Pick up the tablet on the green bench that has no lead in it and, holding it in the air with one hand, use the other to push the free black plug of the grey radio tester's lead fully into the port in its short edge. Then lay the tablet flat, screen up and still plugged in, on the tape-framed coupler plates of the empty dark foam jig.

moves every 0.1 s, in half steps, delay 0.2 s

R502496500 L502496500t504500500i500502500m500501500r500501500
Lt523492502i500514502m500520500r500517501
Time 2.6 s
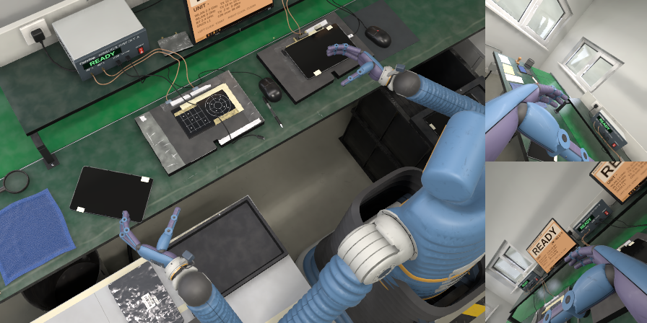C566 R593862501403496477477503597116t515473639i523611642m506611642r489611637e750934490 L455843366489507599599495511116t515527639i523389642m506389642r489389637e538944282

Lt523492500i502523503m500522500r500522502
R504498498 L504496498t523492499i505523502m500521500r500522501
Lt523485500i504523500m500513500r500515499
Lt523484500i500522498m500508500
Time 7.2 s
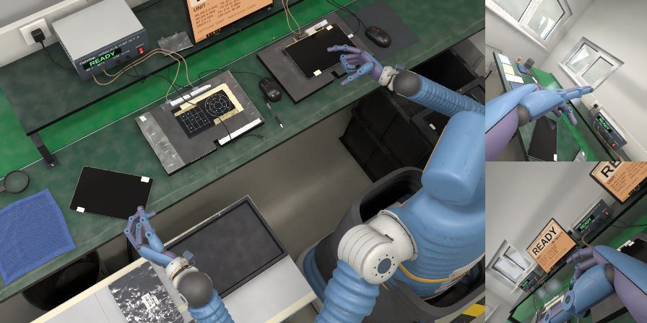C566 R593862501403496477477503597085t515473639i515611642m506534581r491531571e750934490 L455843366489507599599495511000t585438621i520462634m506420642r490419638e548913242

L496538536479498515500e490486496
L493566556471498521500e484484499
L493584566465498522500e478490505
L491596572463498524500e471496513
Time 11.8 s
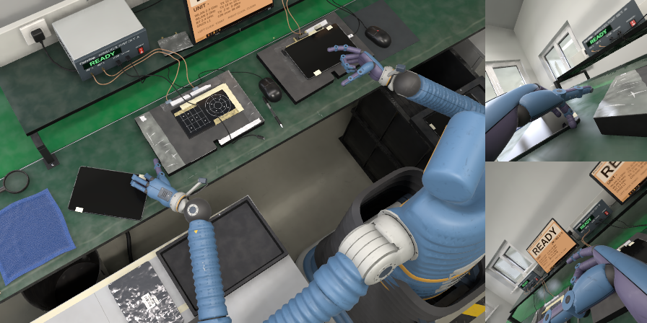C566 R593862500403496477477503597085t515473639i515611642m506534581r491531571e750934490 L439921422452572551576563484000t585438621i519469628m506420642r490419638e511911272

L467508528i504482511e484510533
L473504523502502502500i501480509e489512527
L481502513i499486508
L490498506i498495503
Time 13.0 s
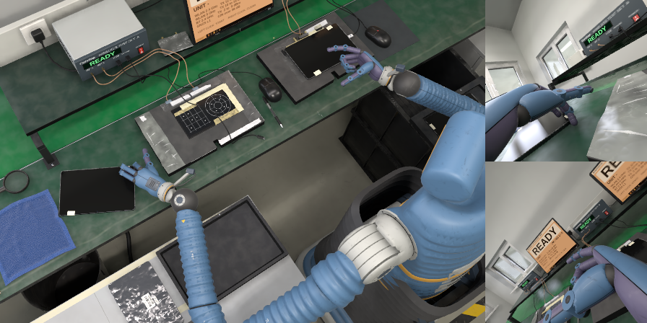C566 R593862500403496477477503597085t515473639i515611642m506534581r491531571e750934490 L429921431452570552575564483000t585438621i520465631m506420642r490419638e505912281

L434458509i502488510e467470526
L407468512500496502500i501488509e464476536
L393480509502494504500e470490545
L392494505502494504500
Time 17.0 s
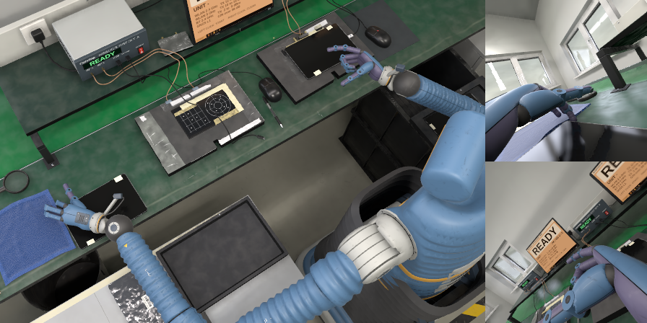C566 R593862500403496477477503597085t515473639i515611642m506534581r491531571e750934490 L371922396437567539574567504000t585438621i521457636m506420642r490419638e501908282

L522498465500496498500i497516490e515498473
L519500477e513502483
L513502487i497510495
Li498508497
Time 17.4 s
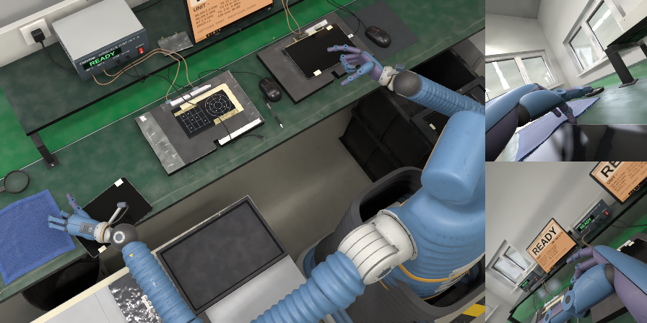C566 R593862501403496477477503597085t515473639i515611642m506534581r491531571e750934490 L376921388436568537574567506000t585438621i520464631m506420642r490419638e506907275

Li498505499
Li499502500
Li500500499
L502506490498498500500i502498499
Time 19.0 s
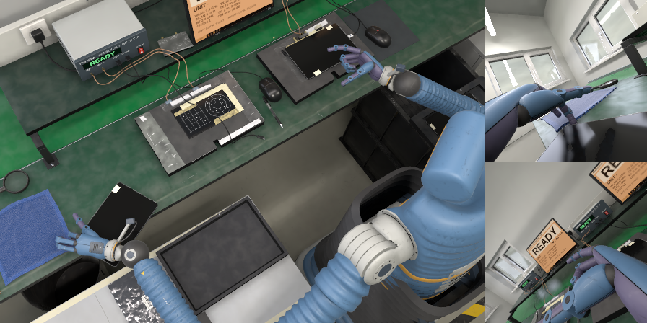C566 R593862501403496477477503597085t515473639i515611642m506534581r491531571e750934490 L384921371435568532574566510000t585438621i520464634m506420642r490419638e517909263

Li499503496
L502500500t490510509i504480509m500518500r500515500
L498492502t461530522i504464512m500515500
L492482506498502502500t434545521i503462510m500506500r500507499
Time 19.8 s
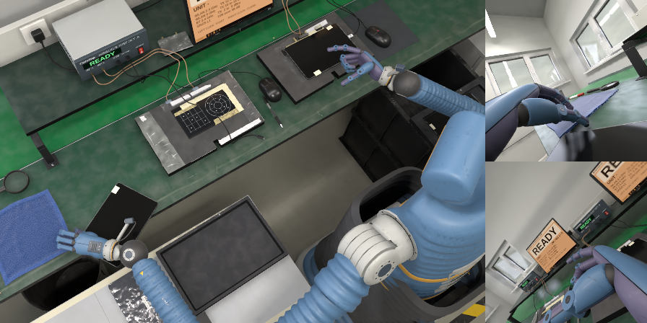C566 R593861501403496477477503597085t515473639i515611642m506534581r491531571e750934490 L383917372433567532573568507031t530473646i524424643m506431643r489430637e516908263

L514456503468532539500t489521495e515492479
L530454503468534539500t494513496
L542456504468534539500t498508497
L548464502468534539500t503496501
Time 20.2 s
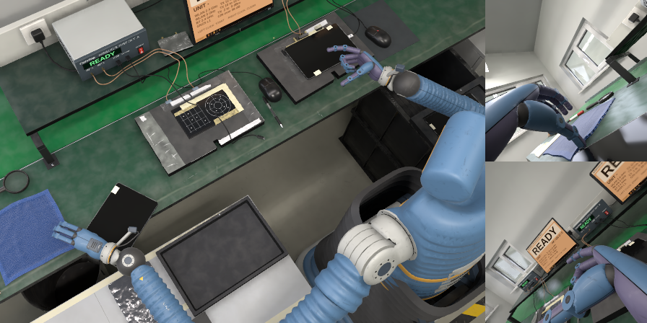C566 R593862500403497477477503597085t515473639i515611642m506534581r491531571e750934490 L383910372425558533554582479060t510499643i523423642m506424643r489422637e517905259

L550472500468532537500t506492502
L552476498466532536500t505492502
L554476497466532536500t503495501
L554480495466532536500
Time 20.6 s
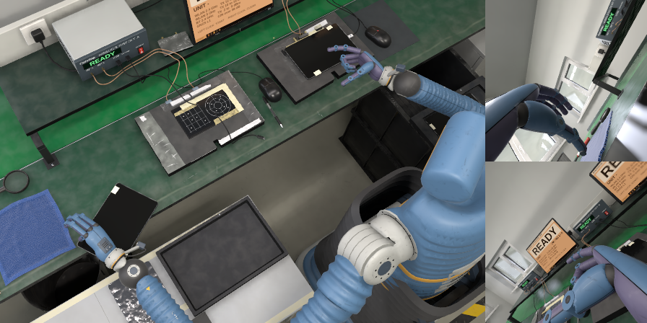C566 R593862501403496477477503597085t515473639i515611642m506534581r491531571e750934490 L391902373420545540522584450061t512500643i523423642m506424643r489422637e525908254

L556482493466532536500
L556484493466532536500e528528501
L556486493466532536500
L555488491464532534500
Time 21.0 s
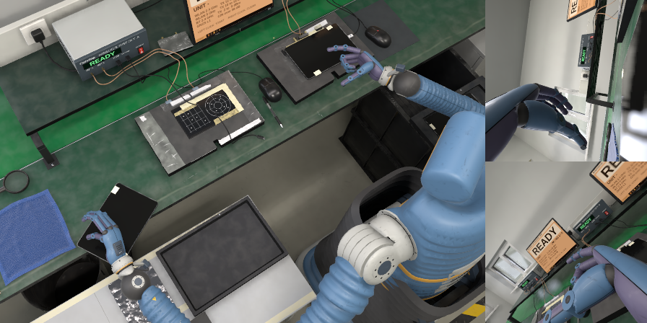C566 R593862501403496477477503597085t515473639i515611642m506534581r491531571e750934490 L403898373419534548487569429056t514495644i523423642m506424643r489422637e532913252

L555490489464530534500
L555492487462530534500
L555496485462528534500
L555498483462528536500
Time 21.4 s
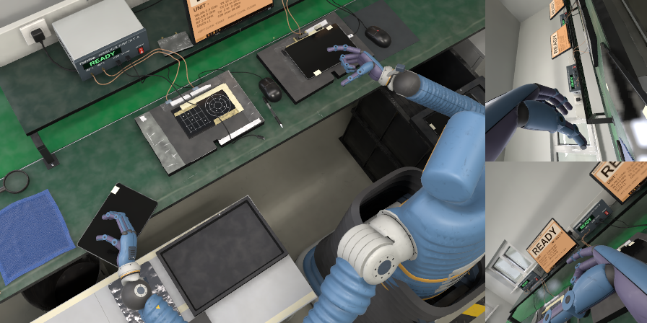C566 R593862501403496477477503597085t515473639i515611642m506534581r491531571e750934490 L414896371423527558455541421056t515495644i523423642m506424643r489422637e536913249

L553502481460526534500
L551506478460526534500
L547510476458524534500
L543516474458520534500
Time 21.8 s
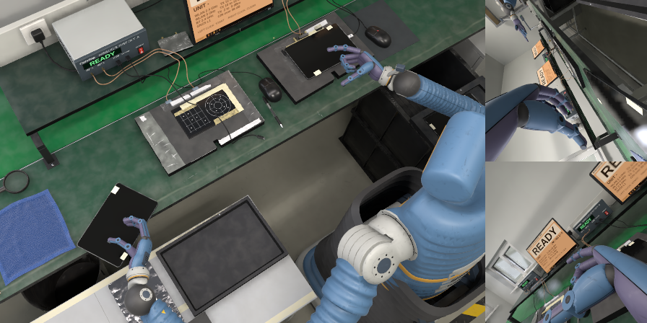C566 R593862501403496477477503597085t515473639i515611642m506534581r491531571e750934490 L426897368429526565433504426056t515495644i523423642m506424643r489422637e539906243

L539520472458518534500
L531526469456518534500
L524532467454514536500
L516536469456512536500
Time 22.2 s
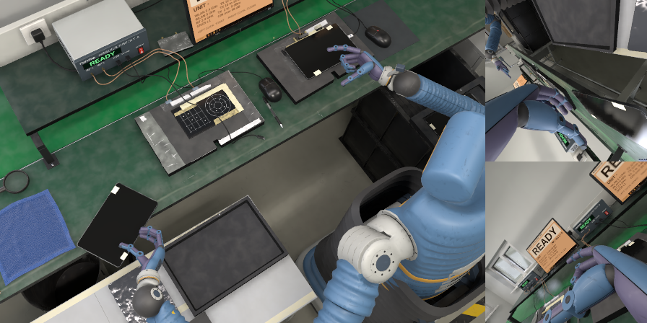C566 R593862501403496477477503597085t515473639i515611642m506534581r491531571e750934490 L435901363432528568427465442056t515495644i523423642m506424643r489422637e542897236

L508538468456508536500e512494491
L501538470456506536500e510508498
L493540472454502536500e510522504
L489538475454500538500e502508504
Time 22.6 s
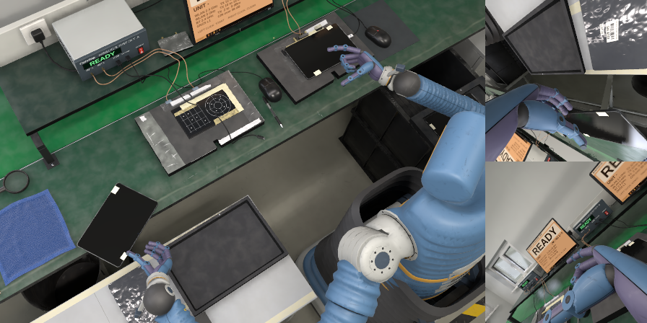C566 R593862501403496477477503597085t515473639i515611642m506534581r491531571e750934490 L438909356431531565437430466056t515495644i523423642m506424643r489422637e545891231

L487534483456496538500e492486498
L486530489458496536500e488496503
L486518495464496532500e489522516
L488510499473494527500e489522516
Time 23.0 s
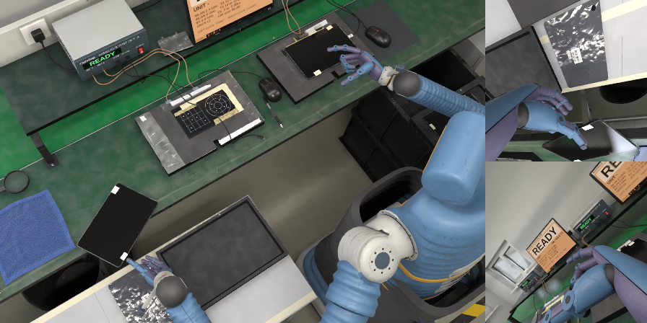C566 R593862500403496477477503597085t515473639i515611642m506534581r491531571e750934490 L435919350422531555460409494056t515495644i523423642m506424643r489422637e546892231

L496502502485496515500e490508510
hold
hold
hold
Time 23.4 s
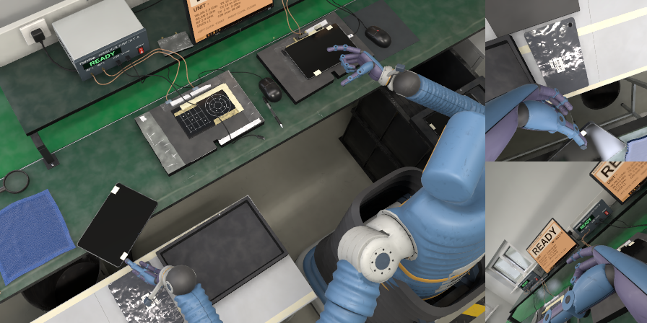C566 R593862501403496477477503597085t515473639i515611642m506534581r491531571e750934490 L432922349415525547478403512056t515495644i523423642m506424643r489422637e544895233

hold
hold
L494496508t500497501i500504500m500504500r500504500
L483496517498498500500t500495501i500505500m500506500r500505500
L473496525t500496500i500505499m500506499r500505500
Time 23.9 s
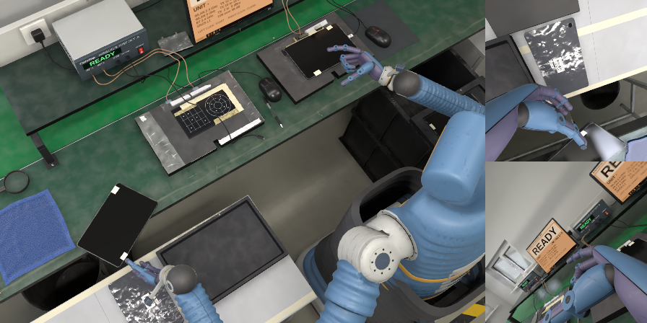C566 R593862501403496477477503597085t515473639i515611642m506534581r491531571e750934490 L432922349415526547478403512056t515495644i523423642m506424643r489422637e544895234

L465496528t500497500i500505500m500506500r500505500
L459496528t500496500i500505500m500505500r500505500
L457494528t500495500i500504500m500505500r500505500e451486526
L457494526502498500500i500505500m500506500r500505500e451480526
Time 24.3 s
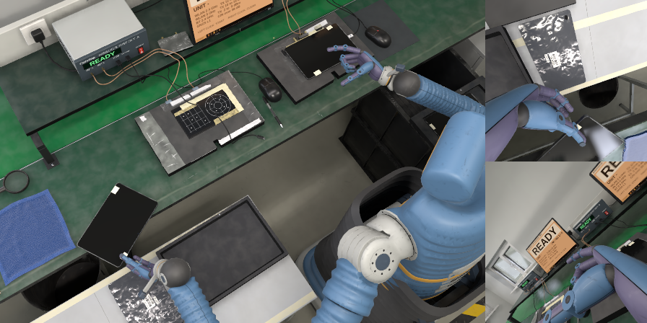C566 R593862501403496477477503597085t515473639i515611642m506534581r491531571e750934490 L426922354415526546477403513045t515490644i523429642m506431642r489429637e536894238

L457494526t500495500i500505500m500505500r500505500
L463496522500498500500t500495500i500505500m500505500r500505500
L469496517t500495500i500505500m500505500r500505500
L477494511t500495500i500505500m500505500r500505500
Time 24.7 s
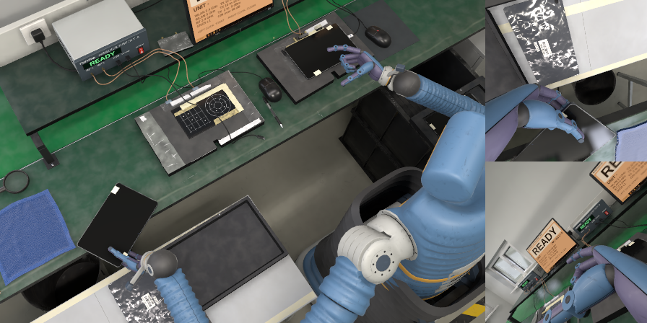C566 R593862500403496477477503597085t515473639i515611642m506534581r491531571e750934490 L416922360415526545477403512032t515484644i523436642m506438642r490435637e526890243

L486496509t500495500i500505500m500505500r500505500
Lt500495500i500505500m500506500r500505500
L500494502t500495500i500505500m500506500r500505500
Lt500501500i500505500m500506500r500505500
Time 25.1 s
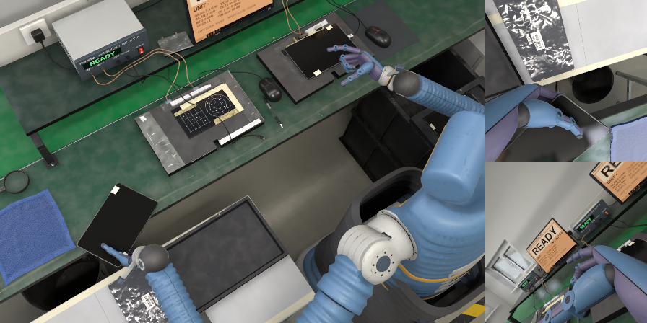C566 R593862501403496477477503597085t515473639i515611642m506534581r491531571e750934490 L411922363414526545477403512019t515477644i523442642m506445642r490442637e520888246

Li500505500m500501499r500505500
L502496498i500505500r500505500
Li500505500m500500499r500500499
Lt501480500i498508496m500507498r500503498
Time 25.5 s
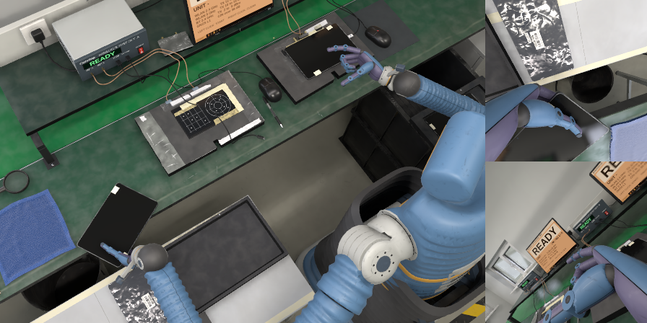C566 R593862501403496477477503597085t515473639i515611642m506534581r491531571e750934490 L410922363414526545477403512012t515477644i523449642m506449643r489448638e520888246

Lt503459495i496517490m499512495r500505497
L502494500t504445487i494525484m499516492r501507497
Lt504450487i495526484m499516491r501508496
L502494500t505450486i494528483m500518490
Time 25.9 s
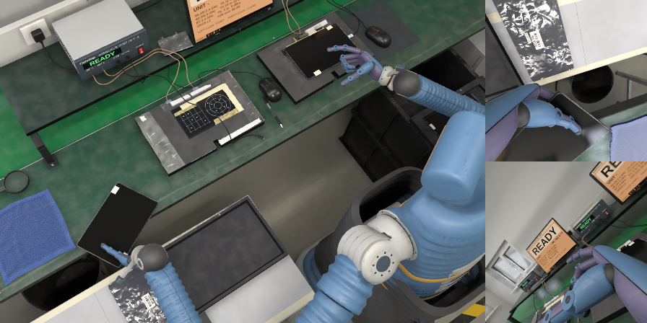C566 R593862501403496477477503597085t515473639i515611642m506534581r491531571e750934490 L410922363414526545477404512004t515470645i523450642m506450642r489449637e520888246

hold
hold
hold
Lt507451487i498509495m495518490r500502500
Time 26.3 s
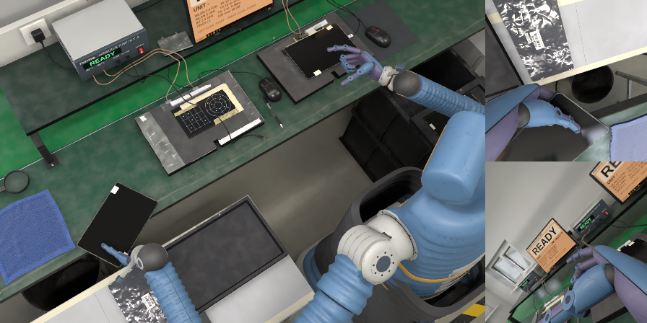C566 R593862501403496477477503597085t515473639i515611642m506534581r491531571e750934490 L410922363414526545477404513003t515468645i523451642m511451642r490449637e520888247

Li498511494r500503501
Li498512493r500505500
Lt506453487m495520489r500508498
Li497513493r500511496
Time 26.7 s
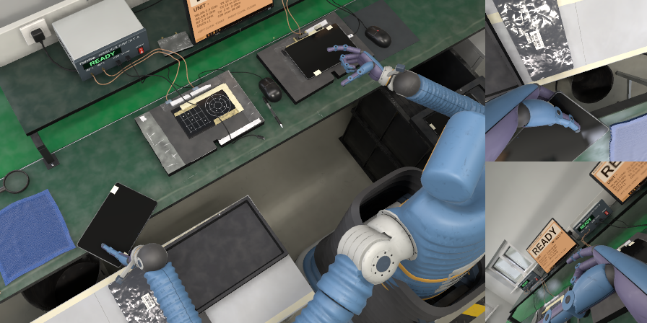C566 R593862501403496477477503597085t515473639i515611642m506534581r491531571e750934490 L410921363414526545477404512003t515467645i523449642m510449643r489447639e520888247

Lr501512494
hold
hold
hold
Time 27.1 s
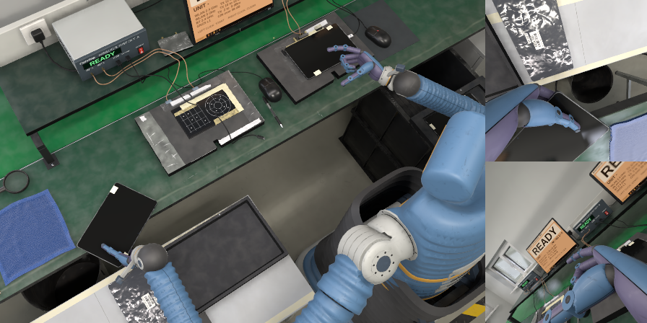C566 R593862501403496477477503597085t515473639i515611642m506534581r491531571e750934490 L410921363414526545477403513003t515467645i524449642m509450643r489449639e520888246

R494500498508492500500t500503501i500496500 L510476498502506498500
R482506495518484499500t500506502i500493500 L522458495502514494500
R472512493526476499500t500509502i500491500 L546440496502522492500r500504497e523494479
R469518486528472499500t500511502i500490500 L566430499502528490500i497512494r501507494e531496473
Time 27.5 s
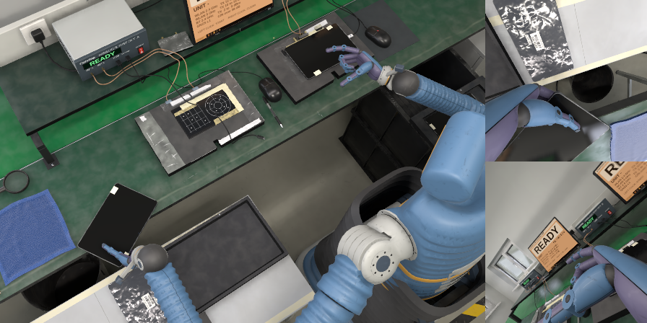C566 R591862500404498473473499596082t515474639i515608642m506534581r491531571e751933491 L411919363416527547477404513003t515466645i524449642m509449643r489447640e520888246

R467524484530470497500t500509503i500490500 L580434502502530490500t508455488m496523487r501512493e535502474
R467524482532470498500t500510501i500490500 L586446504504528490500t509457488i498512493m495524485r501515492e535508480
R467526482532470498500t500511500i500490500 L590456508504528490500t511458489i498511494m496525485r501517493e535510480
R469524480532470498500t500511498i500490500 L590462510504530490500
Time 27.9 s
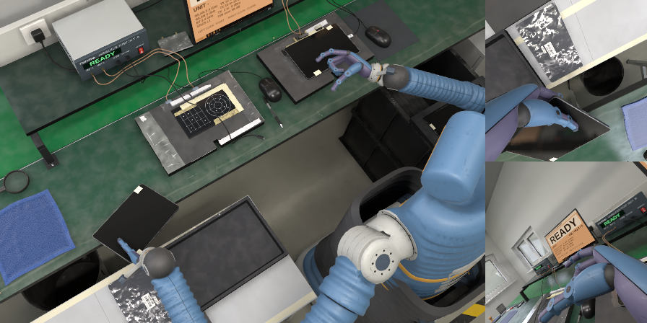C566 R584867496411507455455480587062t515487643i515595642m506534581r491531571e754920500 L426908364429532562473405518001t512463645i523448642m508446646r489441640e527887241

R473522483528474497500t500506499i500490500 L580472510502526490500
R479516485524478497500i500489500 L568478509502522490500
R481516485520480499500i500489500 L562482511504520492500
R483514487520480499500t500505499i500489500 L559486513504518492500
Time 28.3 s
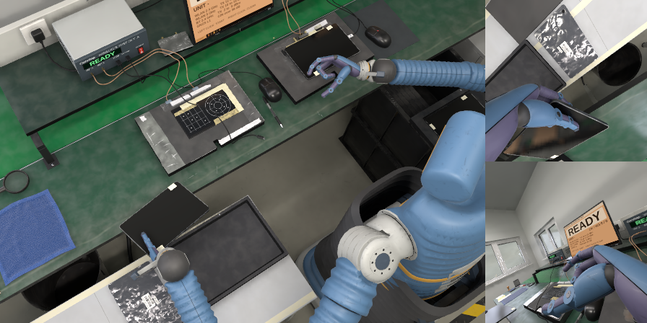C566 R578874491422519441439463570047t515496646i515581642m506534581r491531571e753900514 L445902366444536575471407523002t513464646i524448641m511447645r490441640e533889237

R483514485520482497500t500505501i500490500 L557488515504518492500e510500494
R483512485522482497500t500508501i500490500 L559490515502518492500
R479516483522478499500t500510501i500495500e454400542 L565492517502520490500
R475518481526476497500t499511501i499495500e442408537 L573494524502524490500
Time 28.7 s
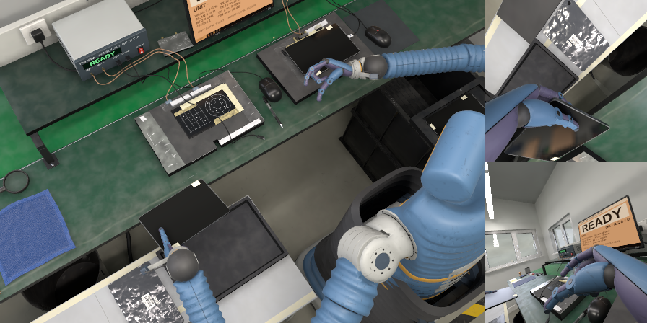C566 R574878488431529434429455555033t515502643i515567642m506534581r491531571e749880524 L458900370457538582470408526002t513464646i524448641m511447645r490441640e536890236

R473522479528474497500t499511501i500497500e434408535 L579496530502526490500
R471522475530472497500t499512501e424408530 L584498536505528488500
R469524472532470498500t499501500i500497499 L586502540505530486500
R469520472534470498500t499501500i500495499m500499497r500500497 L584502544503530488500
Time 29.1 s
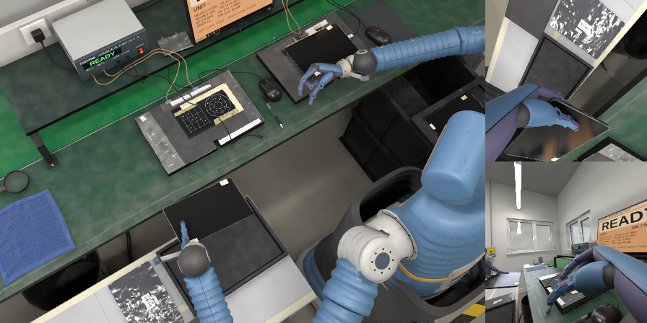C566 R569884484443543429421447532019t516514645i515561642m506535580r491531571e738861532 L474900376473540588469410531002t513464646i524448641m511447645r490441640e537890235

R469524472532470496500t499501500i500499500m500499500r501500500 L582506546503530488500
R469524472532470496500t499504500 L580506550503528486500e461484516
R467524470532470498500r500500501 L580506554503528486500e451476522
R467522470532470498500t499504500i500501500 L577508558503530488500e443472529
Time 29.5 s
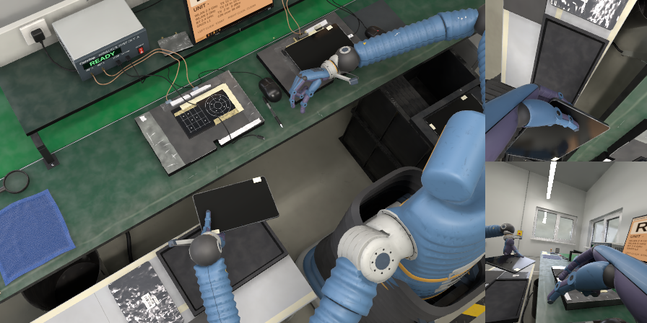C566 R563890478460560431416445500017t516515645i515559642m506535580r492531570e720843537 L493902386496540592470412537002t514464646i524448641m511447645r490441640e533889237

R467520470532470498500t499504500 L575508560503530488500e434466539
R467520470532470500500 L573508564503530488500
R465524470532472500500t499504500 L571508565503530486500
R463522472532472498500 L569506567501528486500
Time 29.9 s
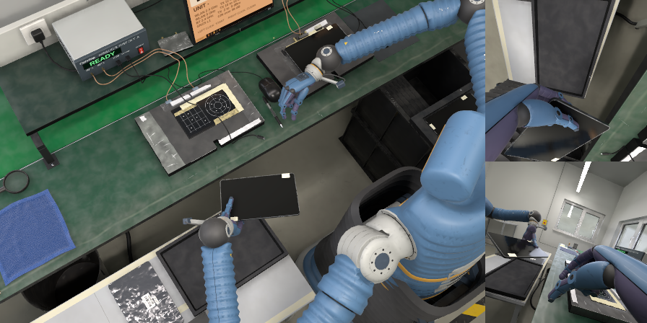C566 R556897472476576440419450469015t516518645i515560642m506536580r491531570e700828537 L510905398518539590472414542002t514464646i524448641m511447645r490442640e522883243

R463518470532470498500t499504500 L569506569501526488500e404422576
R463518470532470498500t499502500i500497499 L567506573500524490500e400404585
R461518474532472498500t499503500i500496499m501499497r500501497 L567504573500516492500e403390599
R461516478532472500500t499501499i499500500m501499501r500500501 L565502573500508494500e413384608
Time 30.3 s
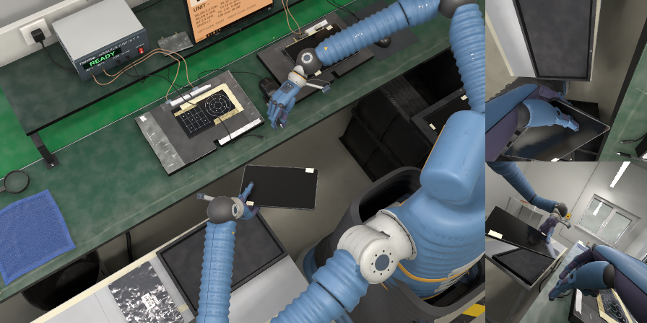C566 R548903467489589456428462442013t516520645i515560642m506536580r491531570e679815532 L526907413539536585475416547002t514464646i524448641m511447645r490442640e503870256

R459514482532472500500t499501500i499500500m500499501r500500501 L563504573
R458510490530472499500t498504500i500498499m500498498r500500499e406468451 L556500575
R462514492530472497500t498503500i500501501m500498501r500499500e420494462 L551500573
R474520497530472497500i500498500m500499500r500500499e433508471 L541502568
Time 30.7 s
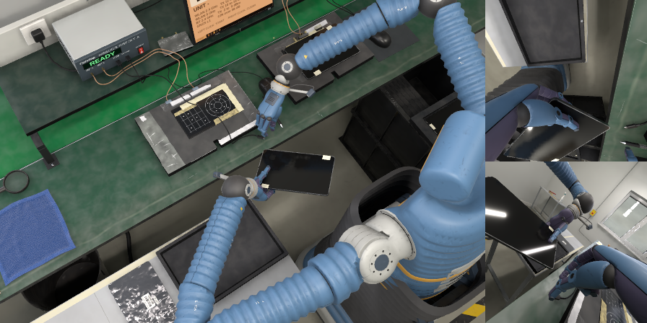C566 R539908464497597476443479421012t517520645i515559642m506536580r491532570e658804523 L539909429545535582476416549002t514464646i524448641m511447645r490442640e484846279

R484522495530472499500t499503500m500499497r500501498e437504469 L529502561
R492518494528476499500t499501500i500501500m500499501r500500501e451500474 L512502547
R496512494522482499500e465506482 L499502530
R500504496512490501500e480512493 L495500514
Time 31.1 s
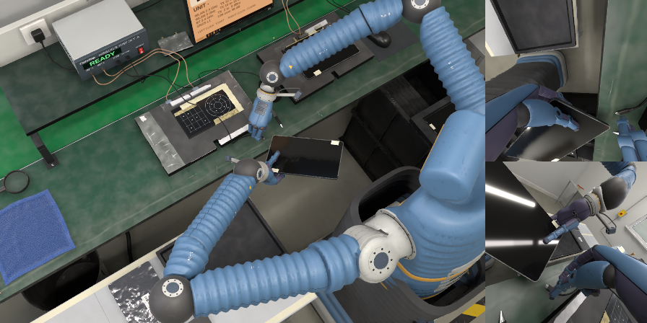C566 R534913465502600497461498408009t516522645i515557642m506536578r491532568e645802516 L547910443545535582476416549002t514464646i524448641m511447645r490442640e475825306

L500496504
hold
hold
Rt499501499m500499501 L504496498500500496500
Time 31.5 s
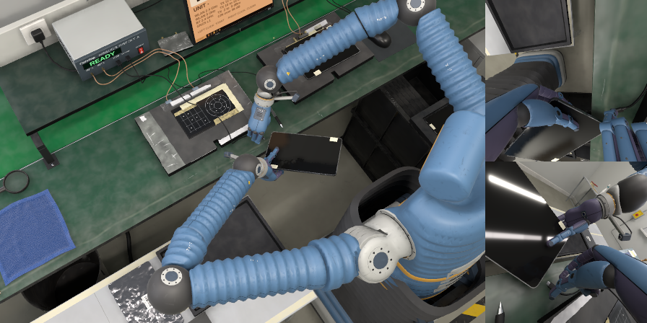C566 R534915464502600505467505406011t516522645i515560642m506536580r491531571e641802514 L546911446544535583476416549002t514464646i524448641m511447645r490442640e474823312

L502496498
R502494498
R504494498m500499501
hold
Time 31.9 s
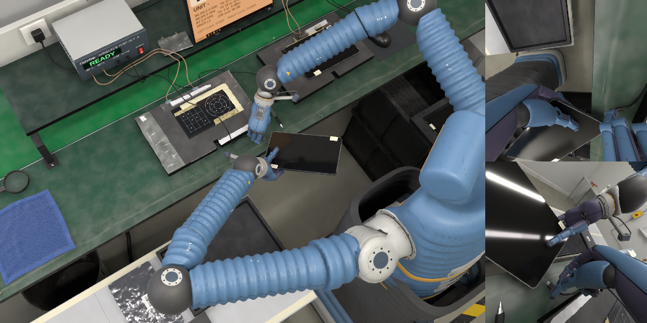C566 R534915464502600505467505406010t516523644i515560642m506536580r491531571e641802514 L546911446545534583475416548002t514464646i524448641m511447645r490442640e474823312

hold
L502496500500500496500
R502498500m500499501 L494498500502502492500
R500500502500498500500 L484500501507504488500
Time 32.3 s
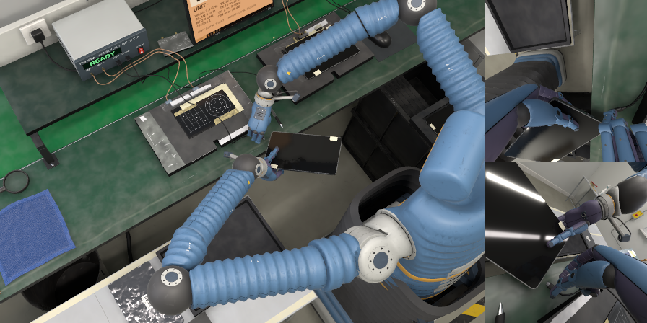C566 R534914464502600505467505406009t516523644i515560642m506536580r491531571e641802514 L546911446545534583475416548002t514464646i524448641m511447645r490442640e474823311

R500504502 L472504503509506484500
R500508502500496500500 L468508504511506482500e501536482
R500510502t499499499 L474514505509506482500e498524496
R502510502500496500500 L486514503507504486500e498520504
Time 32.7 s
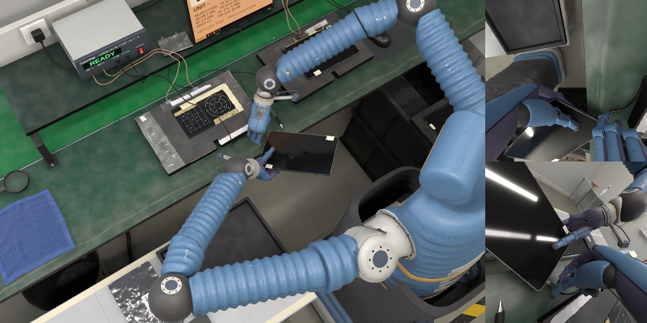C566 R533916465502600505468505406009t516523644i515560642m506535581r491531571e641803514 L541912446550527583470416545002t514464646i524448641m511447645r490442640e474828308

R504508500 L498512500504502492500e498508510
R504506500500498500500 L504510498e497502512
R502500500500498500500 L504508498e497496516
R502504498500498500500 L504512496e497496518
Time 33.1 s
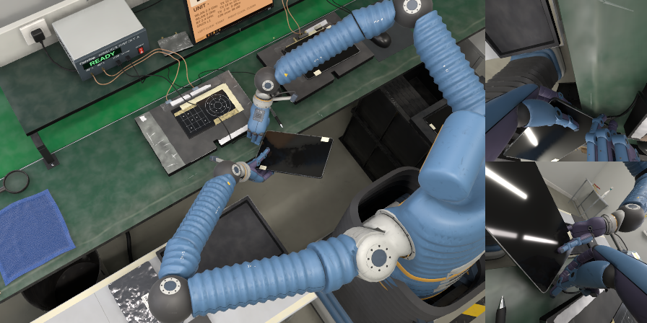C566 R533918465502600505470505405008t517524644i515560642m506535581r491531571e640806514 L539916447554519582465416542002t514464646i524448641m511447645r490442640e474831307

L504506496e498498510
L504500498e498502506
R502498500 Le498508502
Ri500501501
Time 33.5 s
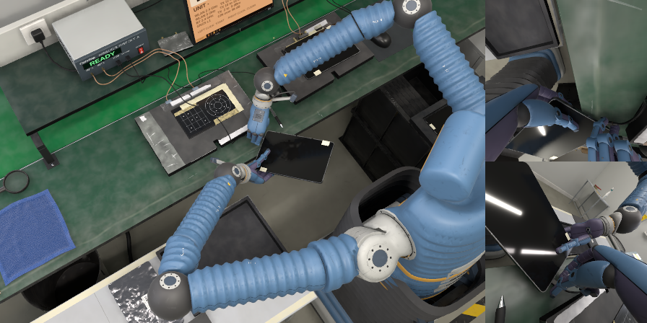C566 R533919465502600505471505404008t517525644i515559642m506535581r491531571e639806514 L539918447554519582466416541002t513465645i524449641m511447645r490441640e473829309

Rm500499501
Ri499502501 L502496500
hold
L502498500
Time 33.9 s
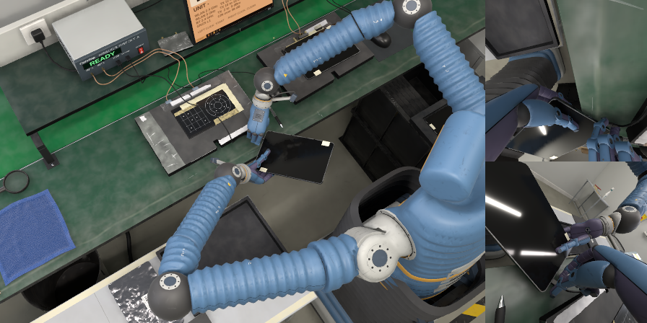C566 R533919465502600505471505404008t517525644i516559642m506535581r491531571e639806514 L539918447554519582466416541002t513465645i524449641m511447645r490441640e473830309

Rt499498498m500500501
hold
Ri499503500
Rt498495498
